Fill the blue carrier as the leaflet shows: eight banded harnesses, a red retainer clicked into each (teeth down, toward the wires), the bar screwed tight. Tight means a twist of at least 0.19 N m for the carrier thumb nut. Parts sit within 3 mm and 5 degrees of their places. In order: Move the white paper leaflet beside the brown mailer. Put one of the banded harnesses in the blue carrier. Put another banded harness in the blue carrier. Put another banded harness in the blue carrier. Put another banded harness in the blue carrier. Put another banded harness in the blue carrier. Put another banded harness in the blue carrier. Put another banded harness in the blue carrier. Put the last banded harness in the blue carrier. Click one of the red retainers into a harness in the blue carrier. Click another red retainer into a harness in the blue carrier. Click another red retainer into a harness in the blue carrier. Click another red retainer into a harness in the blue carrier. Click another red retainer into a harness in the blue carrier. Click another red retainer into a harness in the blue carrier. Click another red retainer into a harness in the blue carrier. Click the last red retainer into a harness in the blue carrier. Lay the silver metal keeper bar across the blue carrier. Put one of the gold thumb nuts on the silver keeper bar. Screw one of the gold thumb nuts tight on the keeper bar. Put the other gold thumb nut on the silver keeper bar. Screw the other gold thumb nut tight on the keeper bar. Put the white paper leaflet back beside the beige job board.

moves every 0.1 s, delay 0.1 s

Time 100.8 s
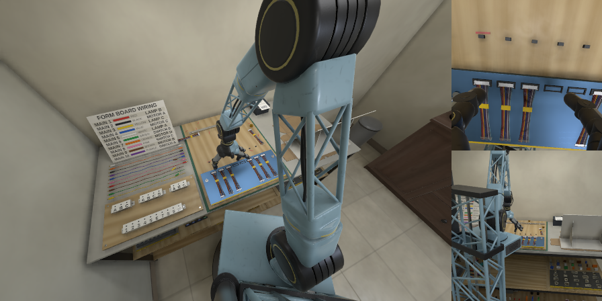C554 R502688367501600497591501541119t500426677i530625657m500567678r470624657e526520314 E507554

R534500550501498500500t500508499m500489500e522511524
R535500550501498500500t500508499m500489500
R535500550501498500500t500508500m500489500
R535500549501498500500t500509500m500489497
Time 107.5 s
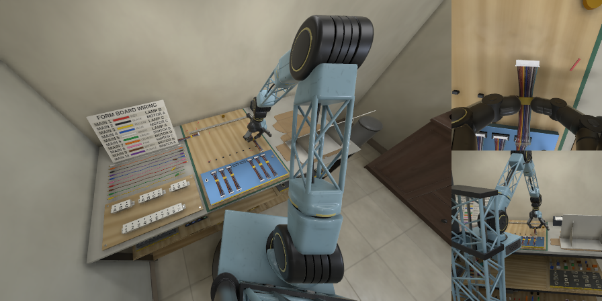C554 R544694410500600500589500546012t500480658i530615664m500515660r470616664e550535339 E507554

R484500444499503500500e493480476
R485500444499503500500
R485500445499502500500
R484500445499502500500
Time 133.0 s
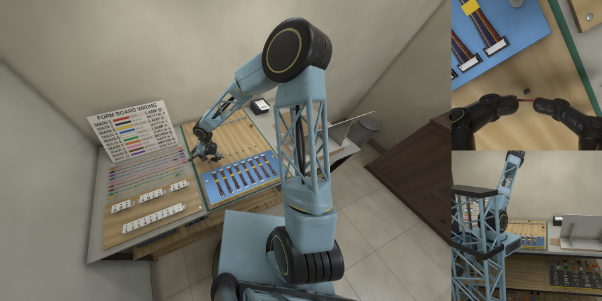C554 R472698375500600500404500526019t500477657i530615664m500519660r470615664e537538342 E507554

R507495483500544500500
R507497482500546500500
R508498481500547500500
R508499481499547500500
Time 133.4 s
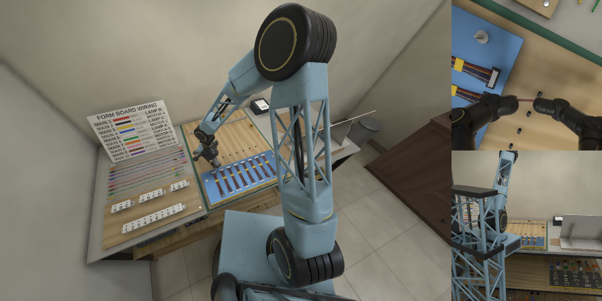C554 R475696369499600501438499579019t500477657i530615664m500519660r470615664e530531332 E507554

R508499482499547500500
R508499483500547500500
R507499484500547500500
R506500485500546500500
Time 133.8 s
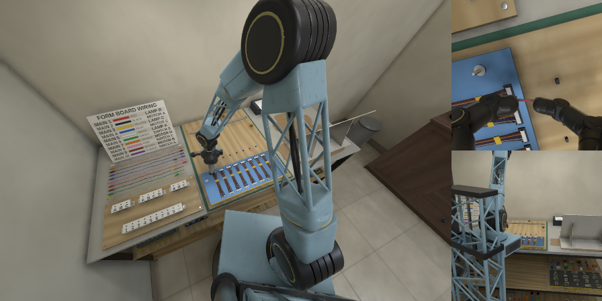C554 R478695362500600501500499600019t500477657i530615664m500519660r470615664e522526323 E507554

R505501488500544499500
R504500490500543499500
R503501491500541500500e486497488
R503502493500539500500e487499491
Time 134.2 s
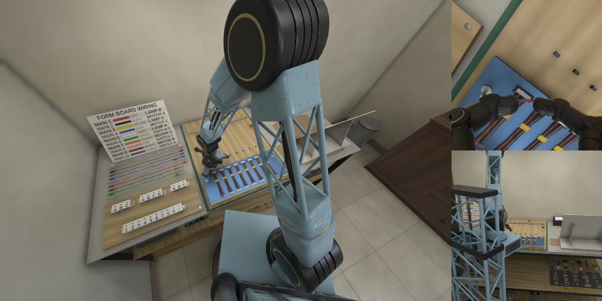C554 R480695357501600501559499581019t500477657i530615664m500519660r470615664e515524315 E507554

R503503496500536500500
R500502498500534499500
R500502499500526499500
R500501500500513500500
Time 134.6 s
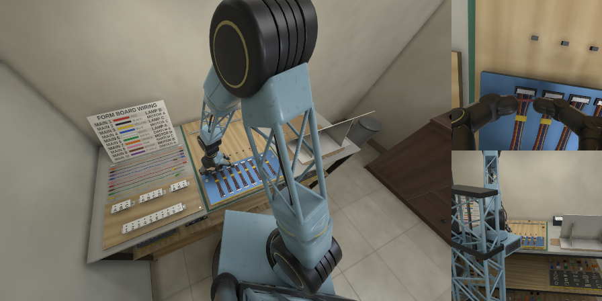C554 R480697355502600501591498542019t500477657i530615664m500519660r470615664e509524312 E507554

hold
hold
hold
R500499500500487500500
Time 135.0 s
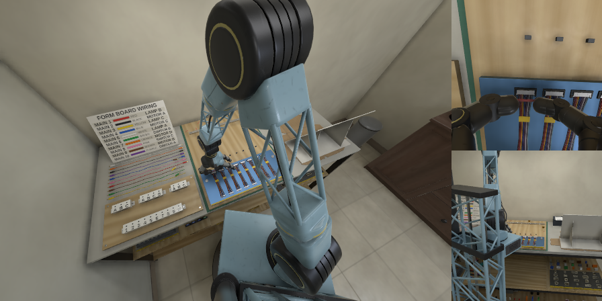C554 R480697355501600501593499537019t500477657i530615664m500519660r470615664e508524311 E507554

R500499500500475500500
R501499500500467500500
R500499500500464500500
R500499500500461500500
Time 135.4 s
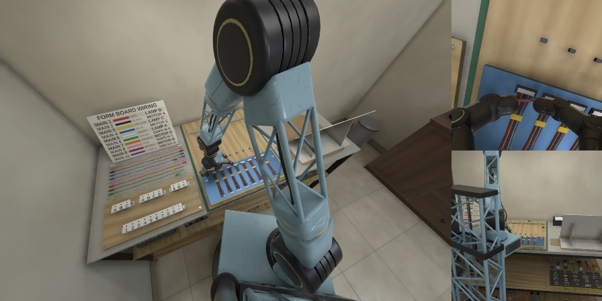C554 R480697355501600501575498566019t500477657i530615664m500519660r470615664e511524313 E507554

R500499500500460500500
R501498499500458500500
R500498500500457500500
R500497500500456500500e522501512
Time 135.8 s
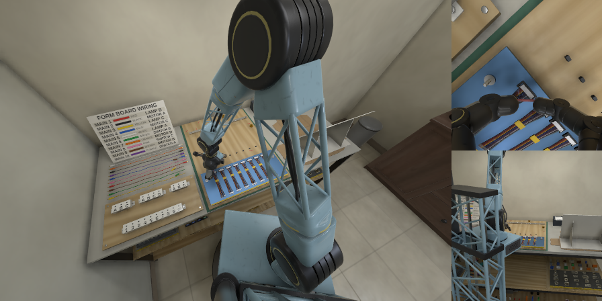C554 R480696355501600502527498596019t500477657i530615664m500519660r470615664e516524316 E507554

R499498500500455500500
R499499500500454500500
R498501500500454500500
R498502500500454500500
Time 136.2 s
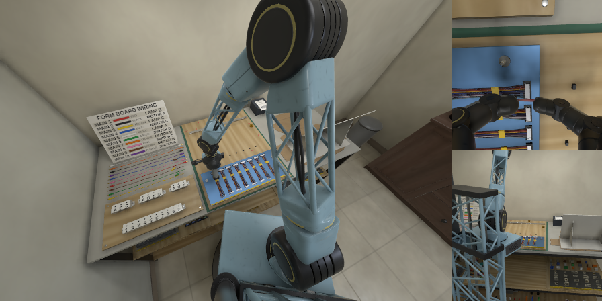C554 R480695355500600502464498593019t500477657i530615664m500519660r470615664e524524320 E507554

R499502500500454500500
R500501500500455500500
R500502500499456500500
R500502500499458500500
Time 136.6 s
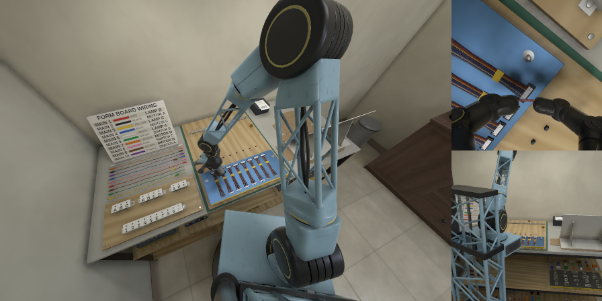C554 R479696355499600501415498553019t500477657i530615664m500519660r470615664e531526326 E507554

R500502500500459500500e523510517
R500501500500461500500
R501500500500463500500
R501500500500466500500
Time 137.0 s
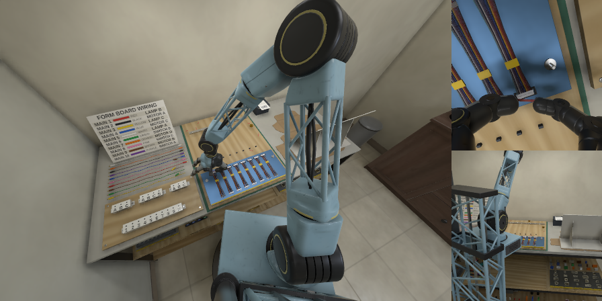C554 R479696355499600500400499498019t500477657i530615664m500519660r470615664e540530333 E507554

R500501500500470501500
R500501500500481500500
hold
hold
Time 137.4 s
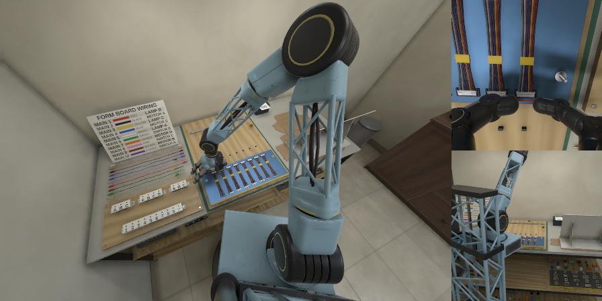C554 R479697355499600500407499463019t500477657i530615664m500519660r470615664e545533336 E507554

hold
hold
R501504500
R501508500
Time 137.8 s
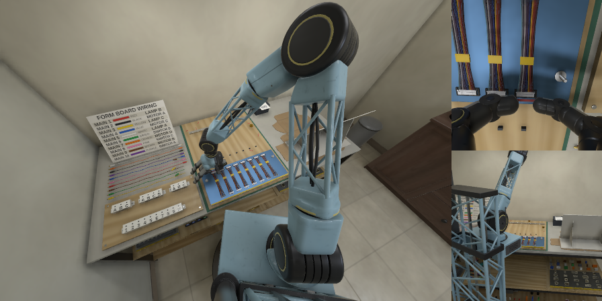C554 R479697355499600500407499464019t500477657i530615664m500519660r470615664e545533337 E507554

R501511500
R500510500
R500507499
hold
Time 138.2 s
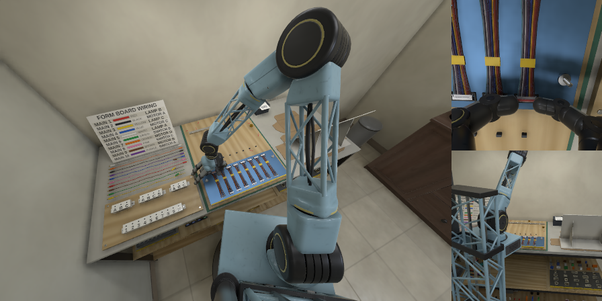C554 R480701355499600500407499464019t500477657i530615664m500519660r470615664e543535339 E507554

hold
hold
Rm500499500
Rt500500501m500499500
Rt500499500m500501500
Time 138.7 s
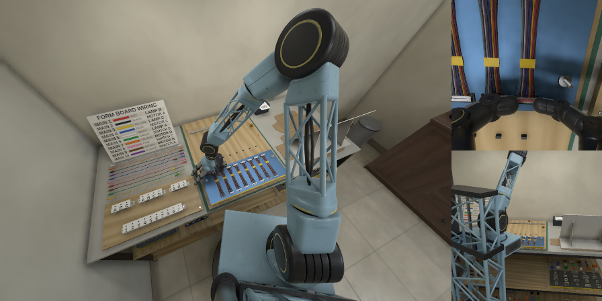C554 R480701355499600500407499464019t500477657i530615664m500519660r470615664e543535339 E507554

hold
Rt500497500i500502498m500504500r500502499
Ri500506496m500505500r500506496
Ri500507495r500507495
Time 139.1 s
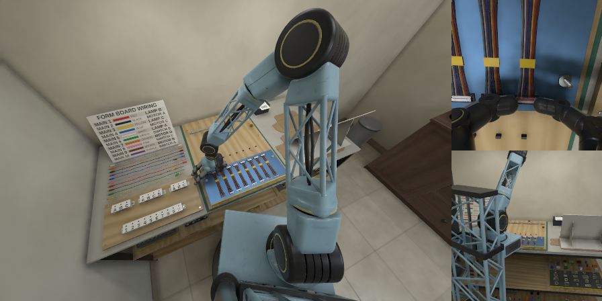C554 R480701355499600500407499464021t500476658i530615664m500520660r470616664e543535339 E507554

Ri500506495r500505496
Rr500503497
Rr500502498
R501499500i500502499
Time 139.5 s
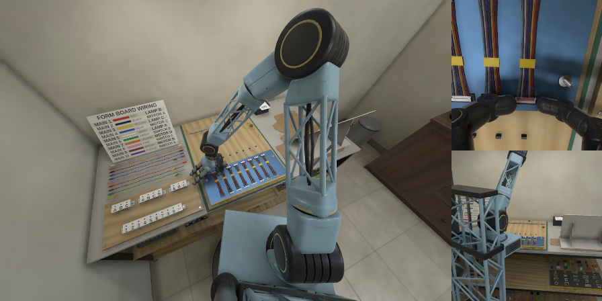C554 R479701355499600500407499464027t500474658i530623658m500524660r470623659e543535339 E507554

R501498500r500501499
R497497499499500502500
R490496496498500504500
R485497494497500506500
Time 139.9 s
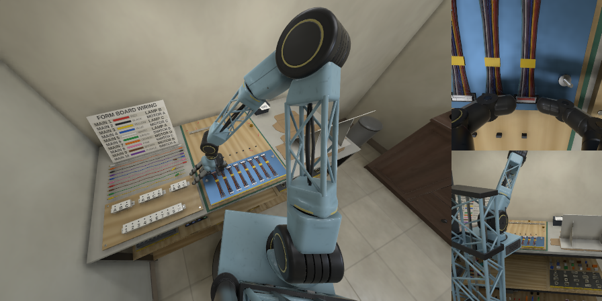C554 R479700355498600500407498464027t500474658i530625657m500524660r470624657e544535339 E507554

R484498493498499506500
R488500495498499504500
R494502497499500502500
R498504499
